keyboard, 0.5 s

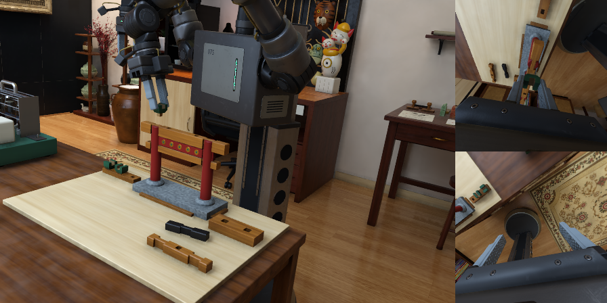R -321 113 1344, 0 100 -1, -60 0 80, 110. L -157 198 993, 29 94 -20, 56 0 83, 29. Camera 1209, 3 30 95, 100 -9 0

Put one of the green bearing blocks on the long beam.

L> d85 f3 s58 x29
